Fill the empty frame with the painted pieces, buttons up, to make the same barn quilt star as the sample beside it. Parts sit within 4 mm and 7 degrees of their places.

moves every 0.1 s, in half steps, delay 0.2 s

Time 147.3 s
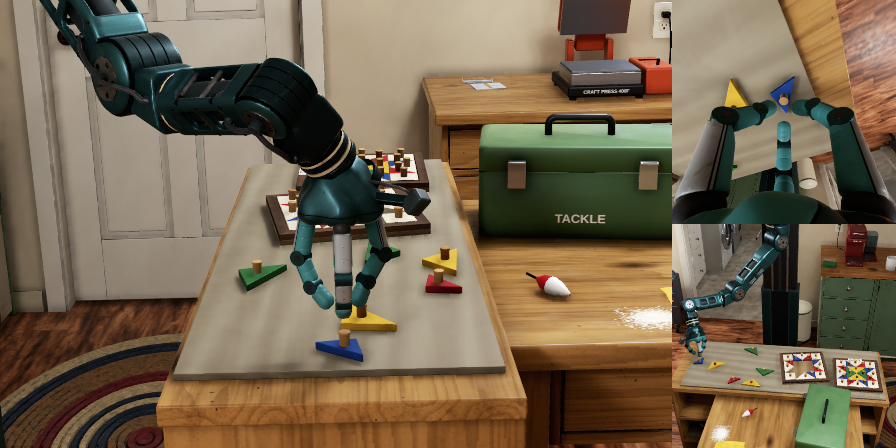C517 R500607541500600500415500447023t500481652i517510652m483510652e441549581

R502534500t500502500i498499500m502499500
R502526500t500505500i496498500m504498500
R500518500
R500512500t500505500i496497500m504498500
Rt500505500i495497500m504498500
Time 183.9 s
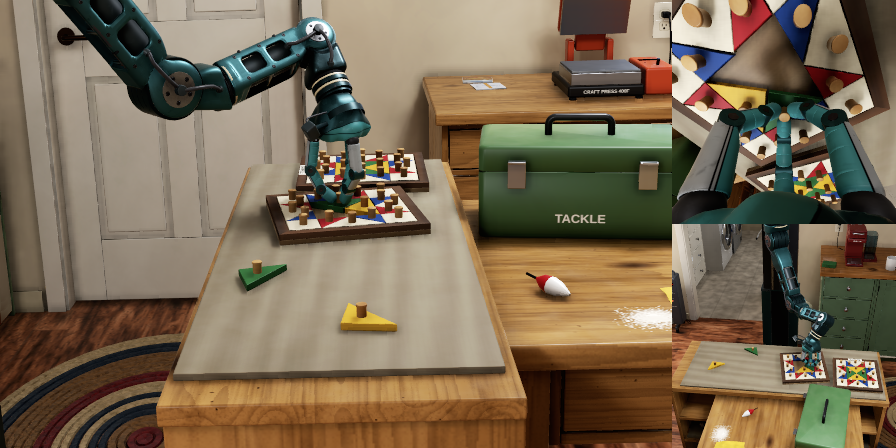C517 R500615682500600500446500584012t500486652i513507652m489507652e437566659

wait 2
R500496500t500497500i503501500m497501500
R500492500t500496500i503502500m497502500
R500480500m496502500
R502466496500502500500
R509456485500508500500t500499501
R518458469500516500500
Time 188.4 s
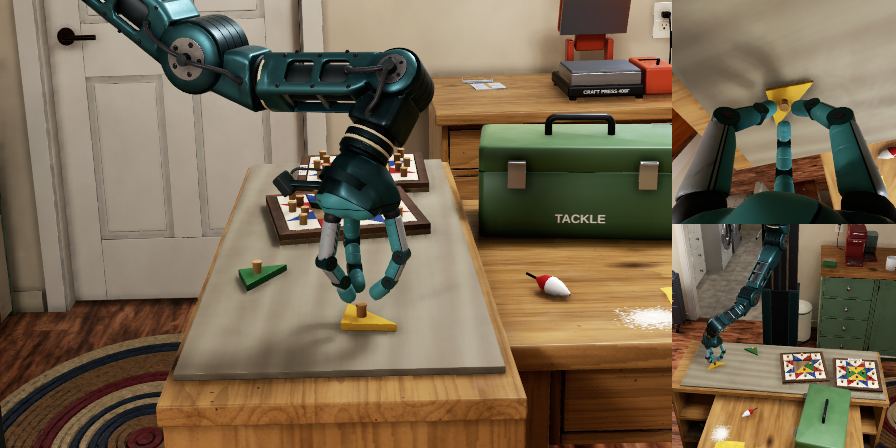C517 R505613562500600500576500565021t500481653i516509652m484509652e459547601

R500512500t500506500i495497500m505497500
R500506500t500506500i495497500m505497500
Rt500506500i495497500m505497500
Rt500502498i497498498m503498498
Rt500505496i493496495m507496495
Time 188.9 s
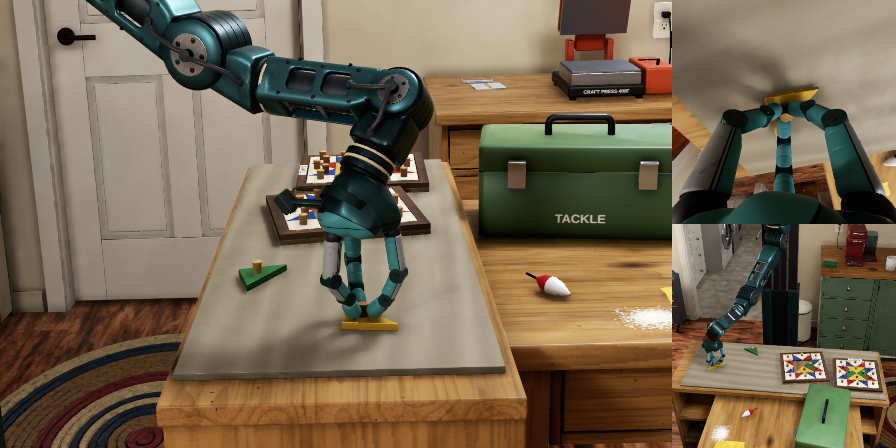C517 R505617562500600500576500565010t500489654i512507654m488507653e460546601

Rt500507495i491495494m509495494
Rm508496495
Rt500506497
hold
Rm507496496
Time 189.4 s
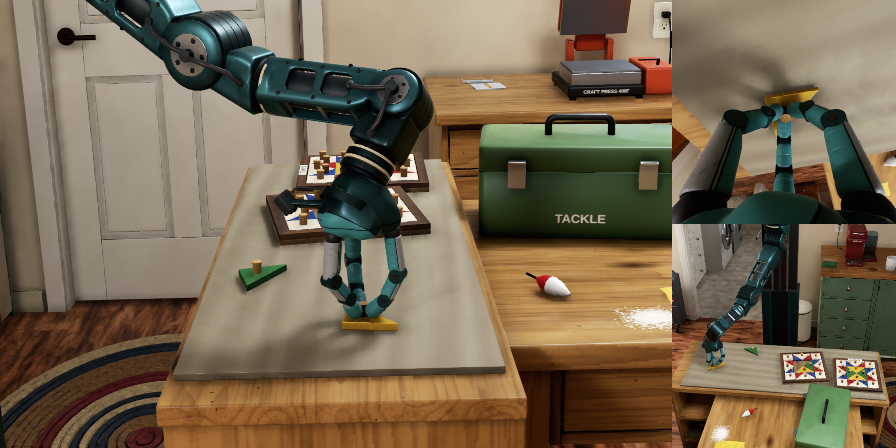C517 R505617562500600500576500565008t500490652i512507652m489506652e460546601

hold
R500490500e502486498
R500474500e502468498
R500458500e502454498
R498450502e500454500
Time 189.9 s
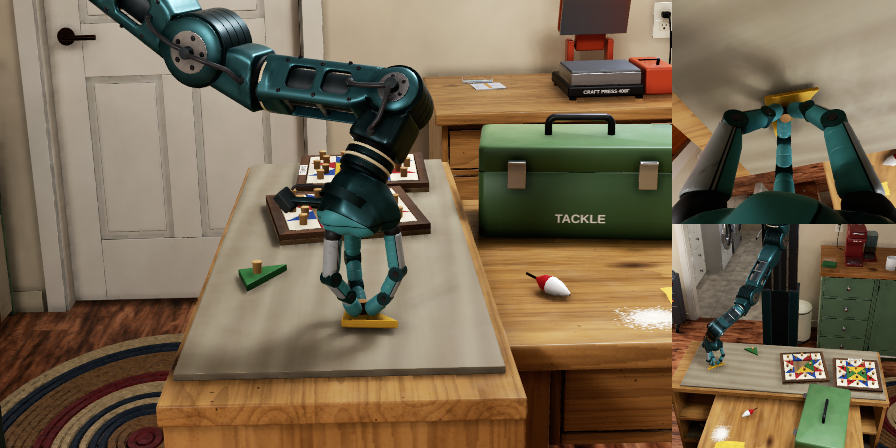C517 R505614562500600500576500565008t500490652i512507652m489506652e460543601

R500450502e500454500
R500458500e502452498
R500470500e502462498
Re502486500
hold
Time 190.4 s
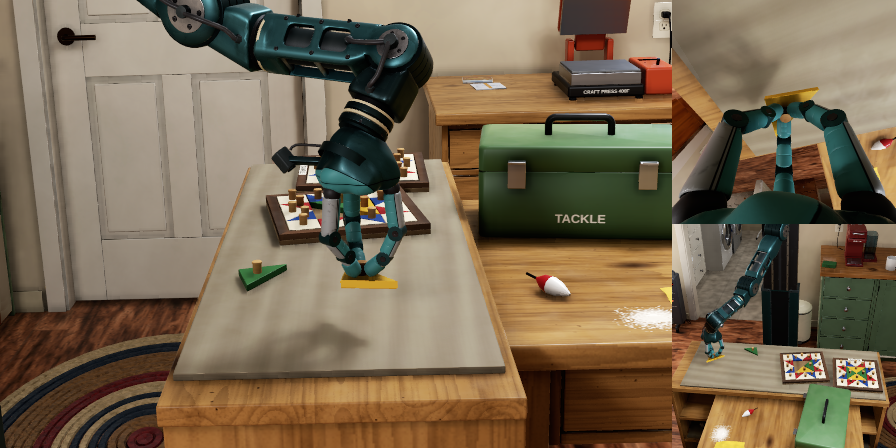C517 R505603562500600500576500565008t500490652i512507652m489506652e460531601

hold
hold
R500498500
R500498504500496500500
R498500522500482500500
R497502542500464500500
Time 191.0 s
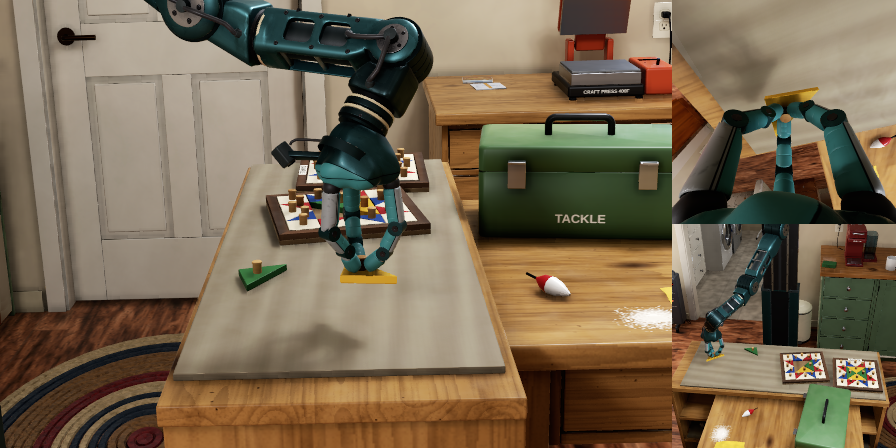C517 R505602562500600500576500565008t500490652i512507652m489506652e460532601

R493504566500446500500
R490502583500436500500
R486502599500430500500
R488502605500430500500
R488504607500430500500
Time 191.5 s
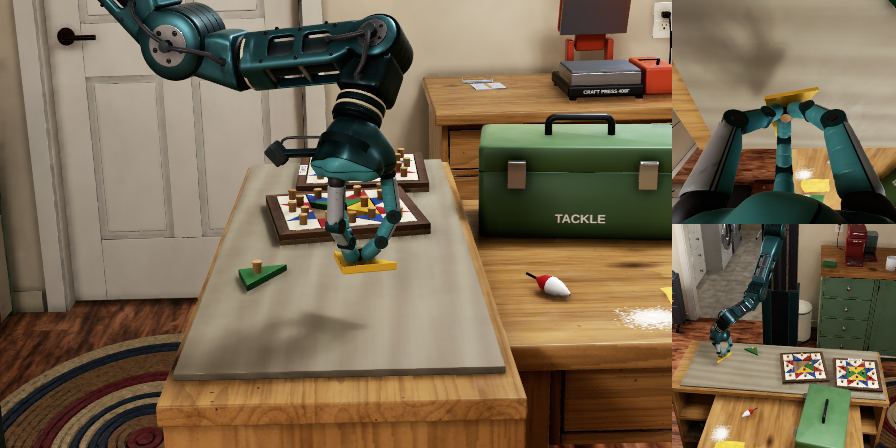C517 R503603578500600500542500591008t500490652i512507652m489506652e446550616

R488504607500428500500
R488506609500428500500
R490504610502428500500
R490504608502430500500
R488504607502430500500
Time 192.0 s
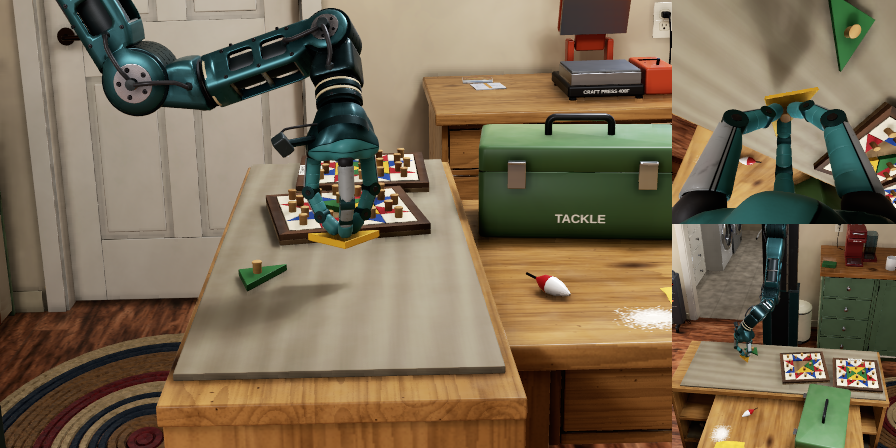C517 R500604607500600499477501597008t500490652i512507652m489506652e430560629

R488504609502430500500
R488502609502428500500
R488500609500428500500
R488500607500430500500
R490500608502430500500
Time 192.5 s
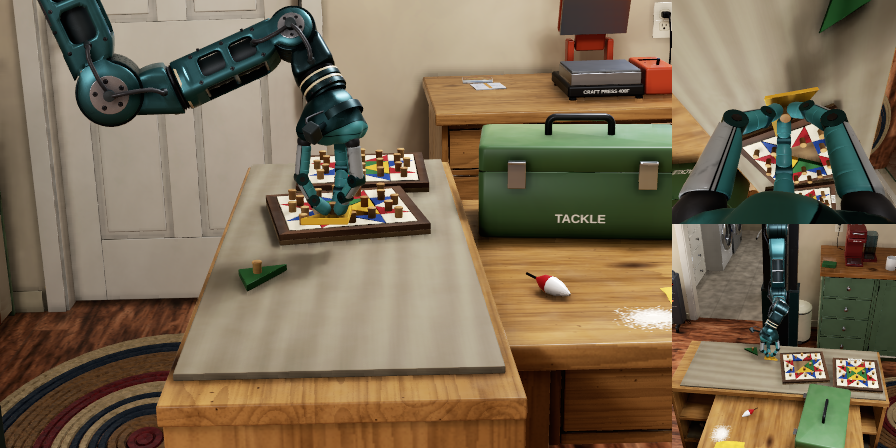C517 R497605636500600499422500562008t500490652i512507652m489506652e419563636

R490502606502430500500
R491502594502432500500
R490504579502438502500
R493508560502450500500
R497510544502464500500
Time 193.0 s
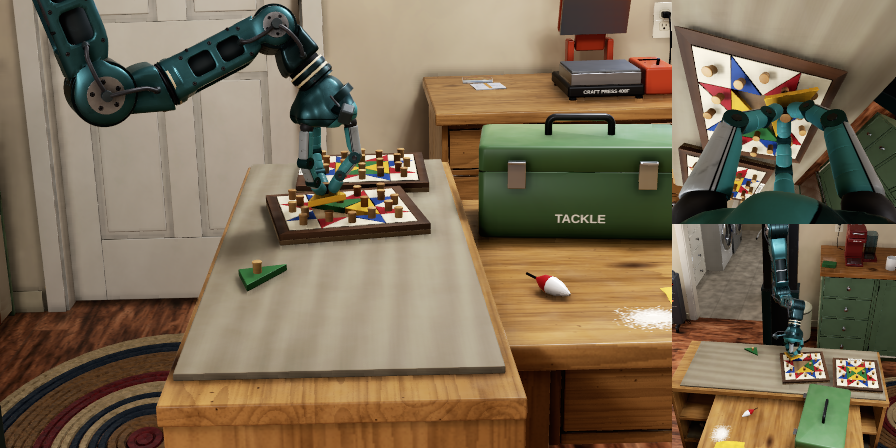C517 R494605663500600499400500502008t500490652i512507652m489506652e417564640

R498508526502480500500
R499502514502492500500
R498500506502498500500
R500500502
hold
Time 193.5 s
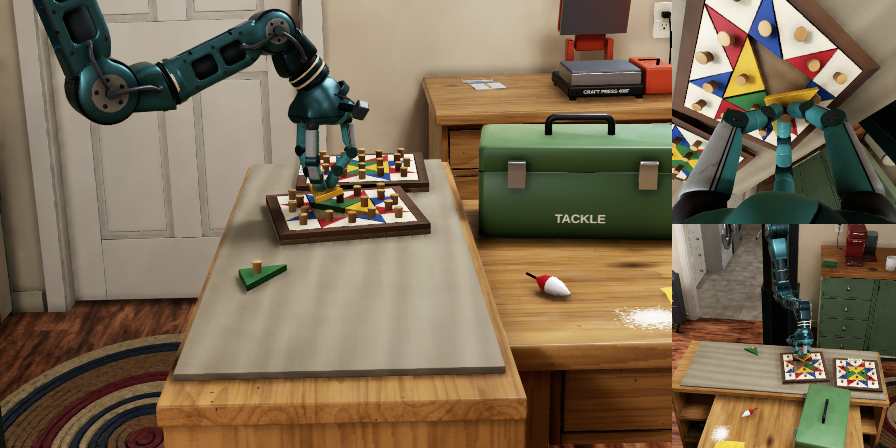C517 R493607672500600499402500479008t500490652i512507652m489506652e417564641

hold
hold
R500512500
R502526500
R500530500
R500526500
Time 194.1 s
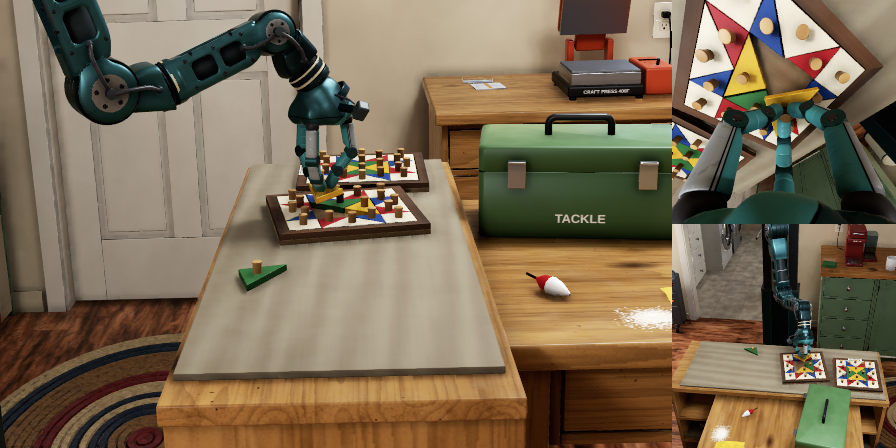C517 R493609672500600500402500479008t500490652i512507652m489506652e417564640

R500522500
R498516500
R498510500
R500506500
R500504500
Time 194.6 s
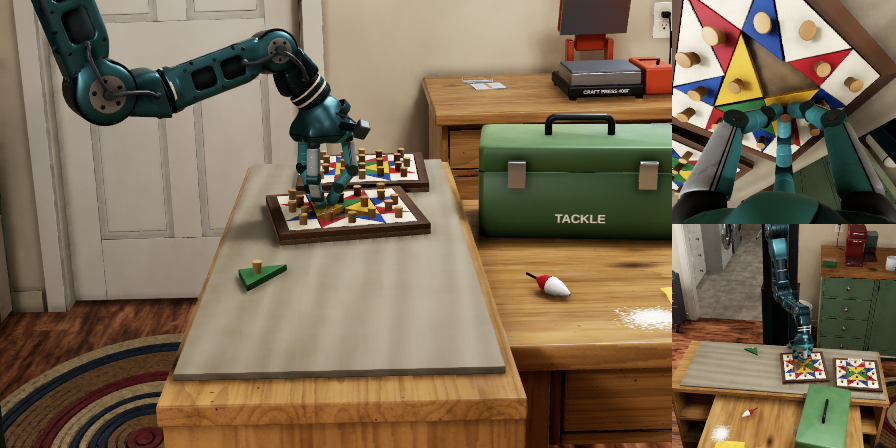C517 R493615672500600500402500479008t500490652i512507652m489506652e416564640

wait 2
Rt500503499i496498498m504498498
Rt500501500i499500500m501500500
Rt500499500i501501500m499500500
Rt500498500i502501500m498501500
Rt500497500i502501500m498501500
Rt500498500
Rt500498500i502501500m498501500
R500500500t500498500
hold
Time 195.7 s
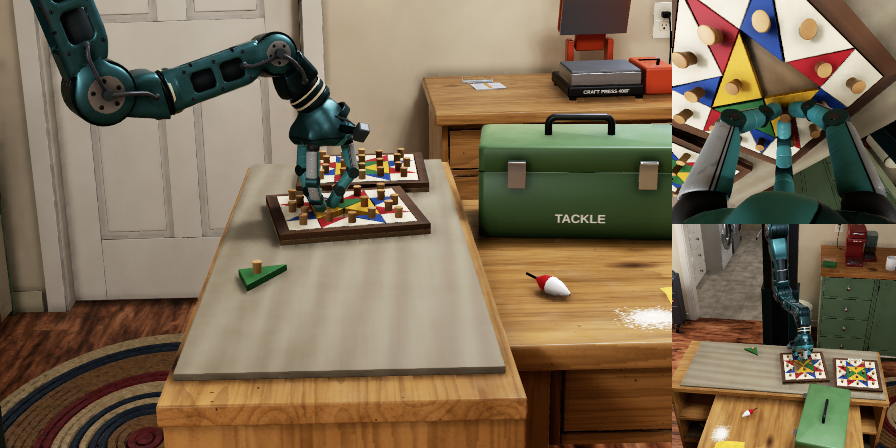C517 R493615672500600500402500479014t500486652i514508652m486508652e416564640

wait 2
R500498500t500496500i503502500m497502500
R500492500t500495500
R500480500i502501500m498501500
R500466496
R495456484500506500500
R489458465500514500500
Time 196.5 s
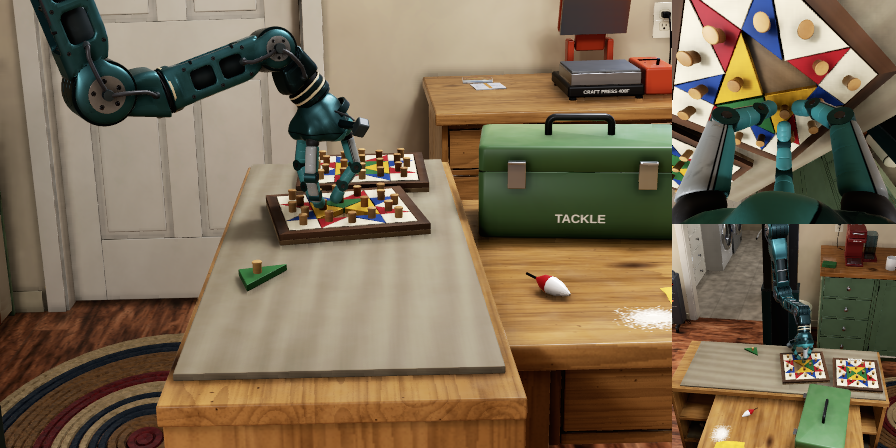C517 R493611672500600500402500479022t500481652i517510652m483510652e417564640

R482474442500522500500
R478490426500528502500
R470500414500530502500
R469500405498530500500
R469500401498530500500
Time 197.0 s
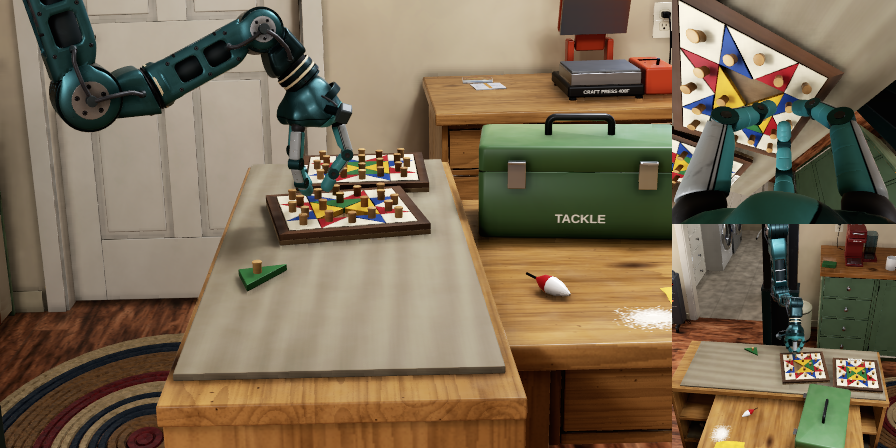C517 R488605656500600500400500499022t500481652i517510652m483510652e410565635

R469500401500530500500
R469500403500532500500
R469500403498532502500
R469500401498530502500
R469502403498530500500
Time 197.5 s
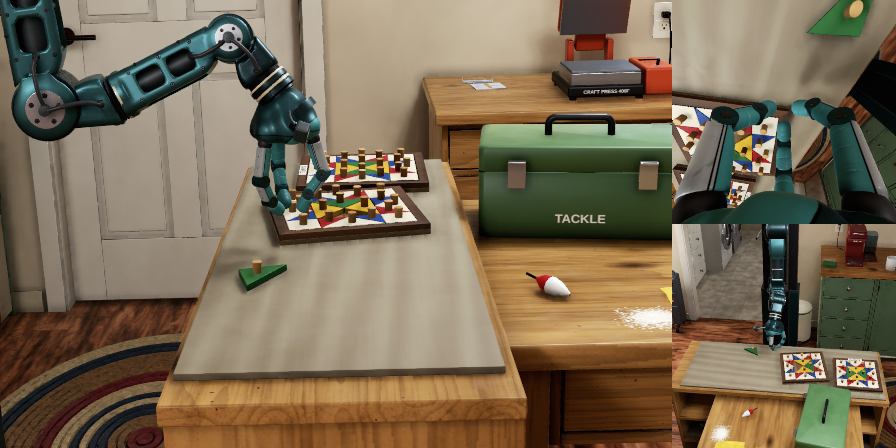C517 R480605630500600501404500528022t500481652i517510652m483510652e400567631

R472502414498528500500
R475504428498526500500
R482506442498522500500
R487508459498518502500
R492506475
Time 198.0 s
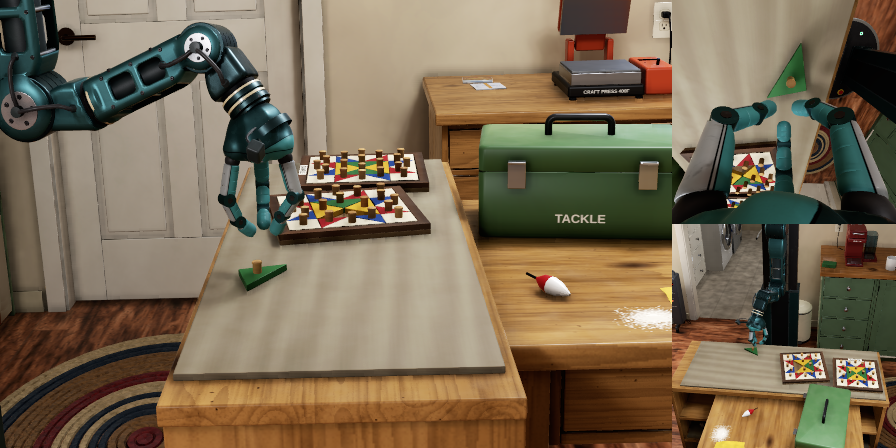C517 R473606608500600500414500551022t500481652i517510652m483510652e395567631

R497504486500504500500
hold
hold
hold
hold
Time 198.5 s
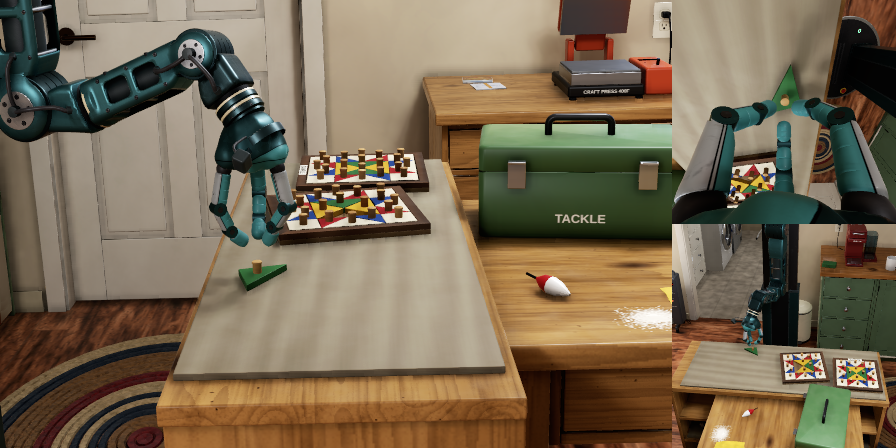C517 R472607605500600500416500555022t500481652i517510652m483510652e395567631

R500500500
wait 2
R498516500
R498530502
R498536502
R500534502t500502500i498499500m502499500
R500528500t500504500i496498500m504498500
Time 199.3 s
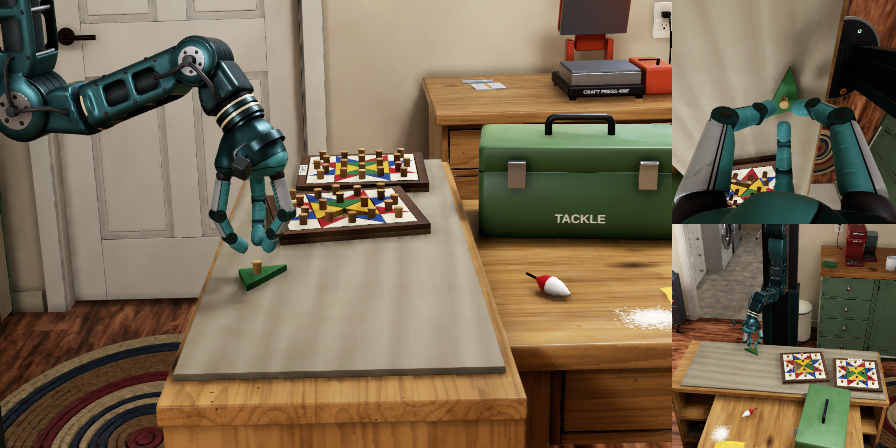C517 R471611605500600500416500555022t500481652i517510652m483510652e394567632

R500518500t500504500
R500512500t500504500i496498500m504498500
Rt500504500i496498500m504498500
R500504500t500504500i496498500m504498500
Rt500504500i496498500m504498500
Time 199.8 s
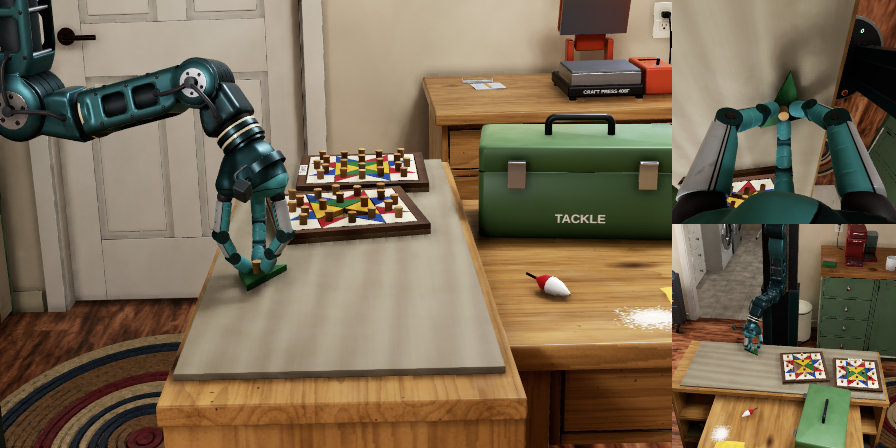C517 R471617605500600500416500555013t500485652i513508652m487507652e393566632

Rt500501499i497498498m503498498
Rt500504497i493496496m507496496
Rt500505497i493496495m507496495
hold
hold
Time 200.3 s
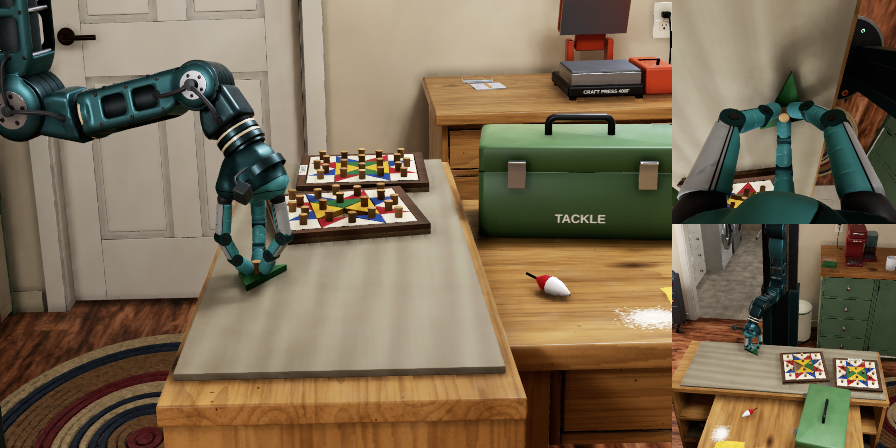C517 R471617605500600500416500555008t500487652i511506652m490506652e393566632

R500476500
R502454504
R509446515498508500500i494496497
R516452531498518500500
R526466550500526500500
